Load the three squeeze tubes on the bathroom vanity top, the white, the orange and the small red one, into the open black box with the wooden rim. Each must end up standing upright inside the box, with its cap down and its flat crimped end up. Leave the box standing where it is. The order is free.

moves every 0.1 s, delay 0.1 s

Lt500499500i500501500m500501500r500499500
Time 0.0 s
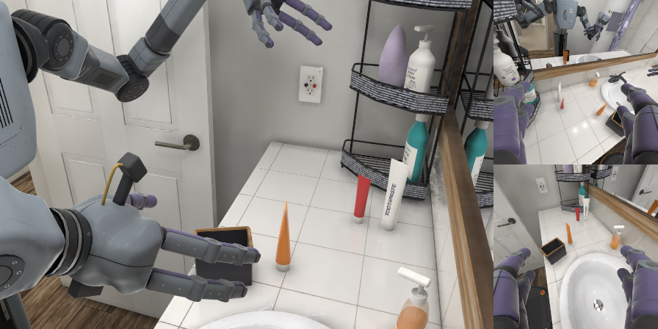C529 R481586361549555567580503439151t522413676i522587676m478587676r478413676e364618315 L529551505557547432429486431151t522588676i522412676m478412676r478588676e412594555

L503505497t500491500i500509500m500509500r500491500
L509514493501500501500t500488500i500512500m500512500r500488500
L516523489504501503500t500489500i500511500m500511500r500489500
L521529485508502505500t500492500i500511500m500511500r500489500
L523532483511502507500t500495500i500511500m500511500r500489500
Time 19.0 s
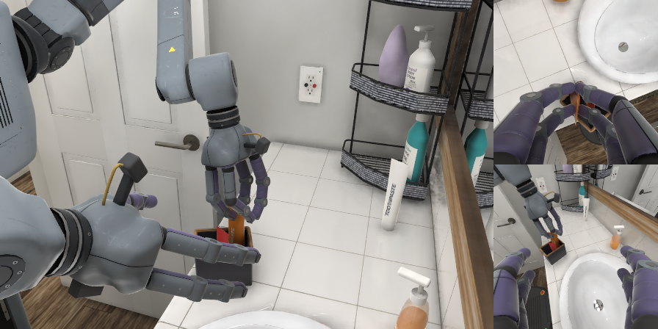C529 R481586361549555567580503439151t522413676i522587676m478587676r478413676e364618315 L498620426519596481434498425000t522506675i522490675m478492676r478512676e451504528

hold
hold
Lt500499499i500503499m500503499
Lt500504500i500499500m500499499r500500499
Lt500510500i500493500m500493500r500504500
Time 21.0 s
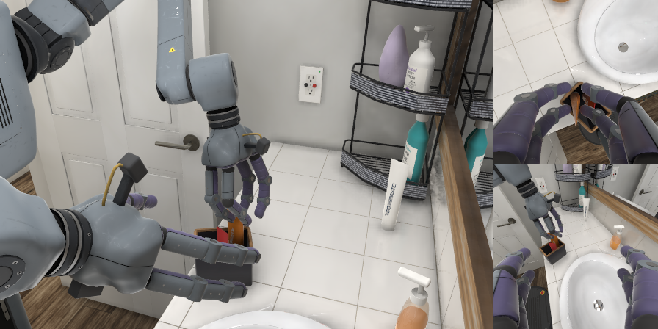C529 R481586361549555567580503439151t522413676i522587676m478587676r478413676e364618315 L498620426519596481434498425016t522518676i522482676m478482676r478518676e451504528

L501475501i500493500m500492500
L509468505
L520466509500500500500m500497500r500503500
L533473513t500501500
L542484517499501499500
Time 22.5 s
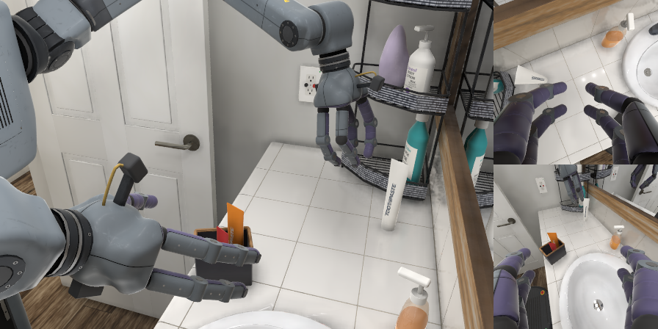C529 R481586361549555567579503439151t522413676i522587676m478587676r478413676e364618315 L557601451524594477433499426031t522525676i522475676m478475676r478525676e455512530

L546500520499500498500
L547501520499500497500
L545502519
L542503518
L533505514
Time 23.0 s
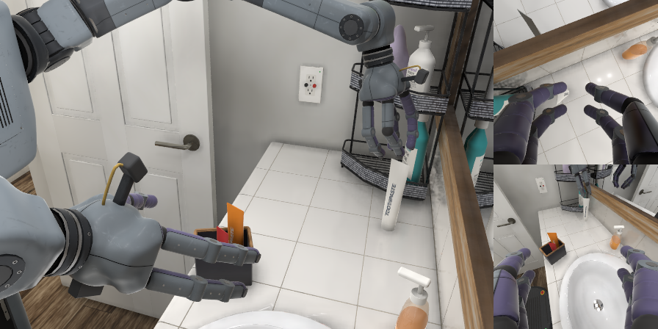C529 R481586361549555567579503439151t522413676i522587676m478587676r478413676e364618315 L582601461526593475432499427031t522525676i522475676m478475676r478525676e465519520

L522506509
L511503504
hold
hold
L499499501500500499500
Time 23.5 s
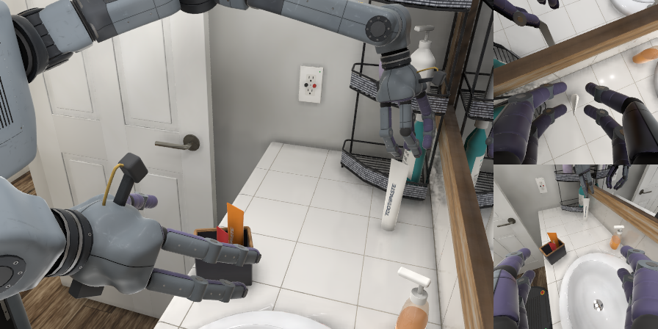C529 R481586361549555567580503439151t522413676i522587676m478587676r478413676e364618315 L591603465527593475432500426031t522525676i522475676m478475676r478525676e471524512

hold
hold
L500509499t500495500i500505500m500504500r500496500
L499517499i500506500m500505500
L499522499t500495500m500505500r500495500
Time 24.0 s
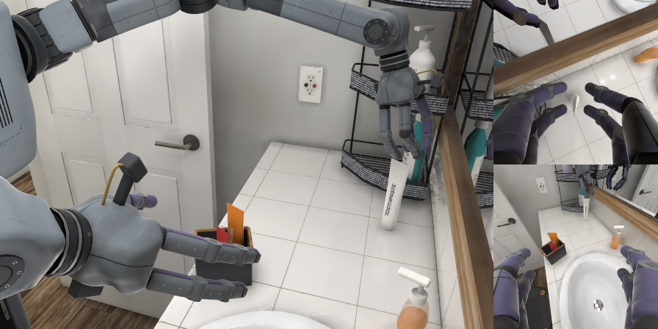C529 R481586361549555567580503439151t522413676i522587676m478587676r478413676e364618315 L590606465527593475432500426027t522523676i522477676m478476676r478523676e470525513

L500522500t500495500i500506500m500505500r500495500
L500519500t500495500i500506500m500505500r500495500e501502496
L499513500t500495500i500506500m500505500r500495500e502499495
L500505500t500495500i500506500m500505500r500495500e501499497
Lt500495500i500506500m500505500r500495500
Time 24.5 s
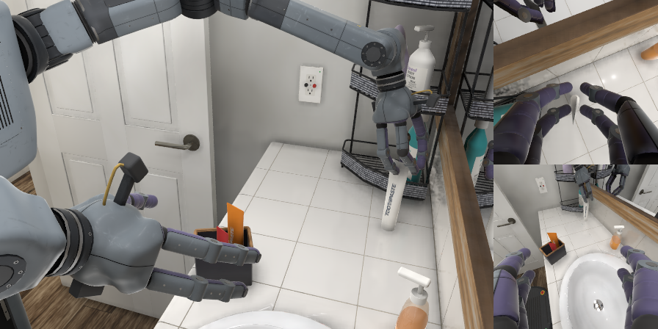C529 R481586361549555567580503439151t522413676i522587676m478587676r478413676e364618315 L590616465527593475432500426010t522515676i522486676m478484676r478516676e472527511

Lt500495500i500506500m500505500r500495500
Lt500495500i500506499m500505500r500495500
Lt500495500m500505500r500495500
Lt500496500m500505500r500495500
Lt500497498i500505498m500505498r500496498
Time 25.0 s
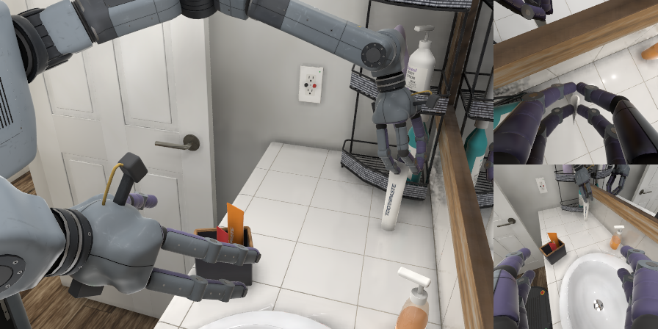C529 R481586361549555567580503439151t522413676i522587676m478587676r478413676e364618315 L590616465527593475432500426000t522508676i522492676m478490676r478510676e472527511

Lt500497498i500506498r500496498
Lm500505497
hold
L499498500i500505498
L499490499
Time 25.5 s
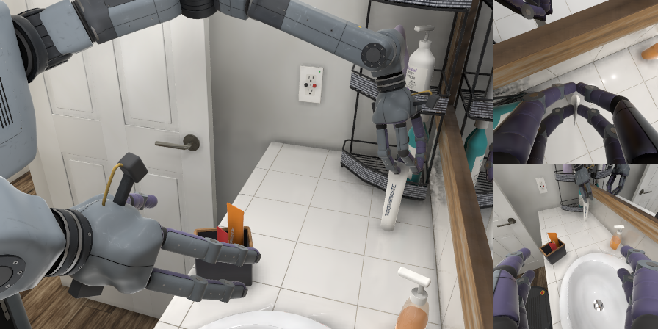C529 R481586361549555567580503439151t522413676i522587676m478587676r478413676e364618315 L590616465527593475432500426000t522508676i522493676m478491676r478510676e472527511

L497480499
L488470496500502500500
L477464492500504500500
L467464488500506500500
L461467486500509501500t500498499i500504498
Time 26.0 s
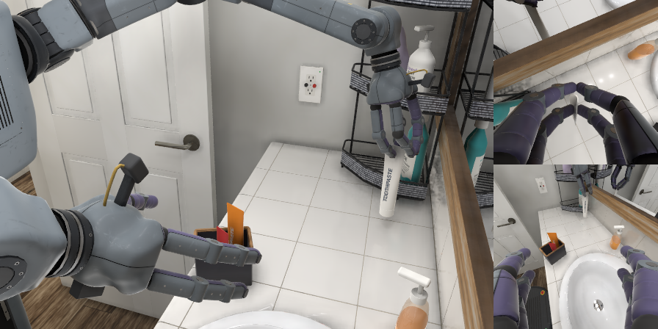C529 R481586361549555568580504440151t522413676i522587676m478587676r478413676e364618315 L583602462527593474429500429000t522508676i522493676m478491676r478510676e467520516

L460470485500512501500
L460471484500514501500
L460471484500515501500
L459471484500515501500
L457472484500515501500
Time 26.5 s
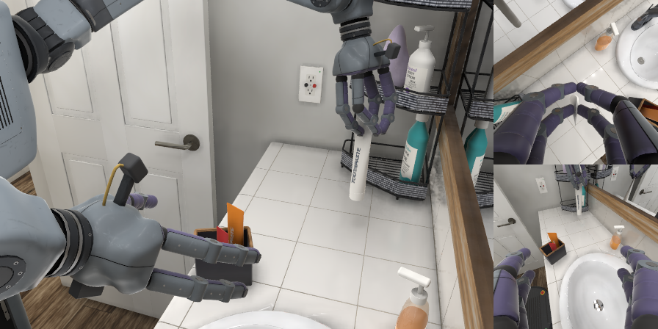C529 R481586361549555568580504440151t522413676i522587676m478587676r478413676e364618315 L561585454520593468414501448000t522509676i522493676m478491676r478510676e456512529

L457474484500515501500
L456476483500515501500
L455478483500515502500
L455481483500516502500
L454484483500515501500
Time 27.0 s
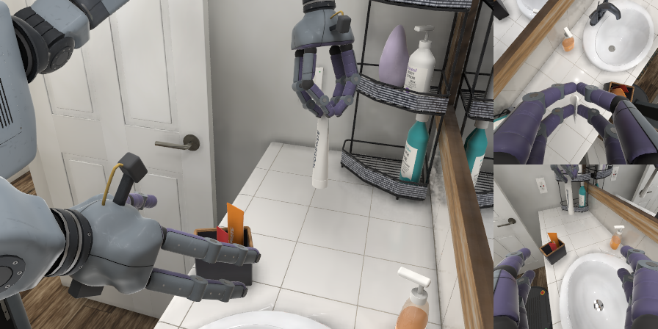C529 R481586361549555568580503440151t522413676i522587676m478587676r478413676e364618315 L536572444511593464403501474000t522509676i522493676m478491676r478510676e447510538

L452487482500515501500
L451489482500515501500
L451493483500515501500
L451496482500515501500i500503498
L451498482500514502500
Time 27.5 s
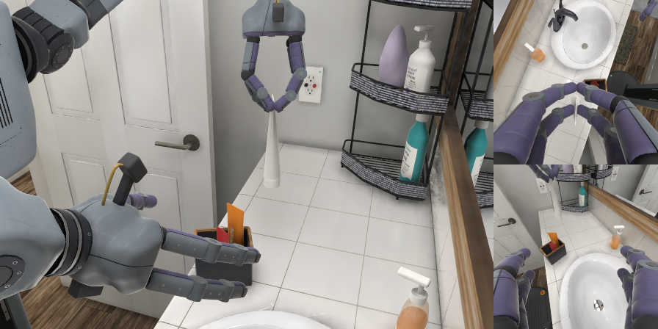C529 R481586361549555567580503440151t522413676i522587676m478587676r478413676e364618315 L509567435501593463400501502000t522509676i522493676m478491676r478510676e441511543

L451500482500513501500
L452500482500510501500
L454501484500507501500e497501503
L464502487
L476502491
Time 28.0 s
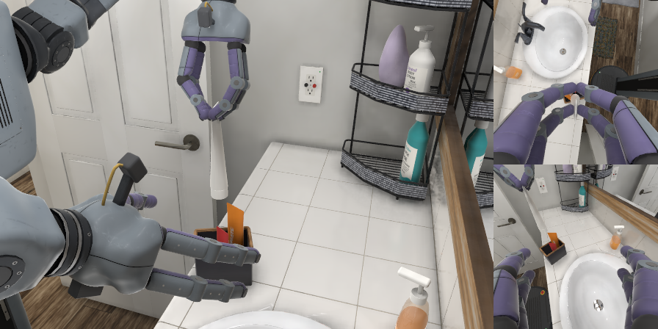C529 R481586361549555567580503440151t522413676i522587676m478587676r478413676e364618315 L483567425494593464402501520000t522508676i522492675m478491676r478510676e438511545

L488501496
hold
L500500500
hold
hold
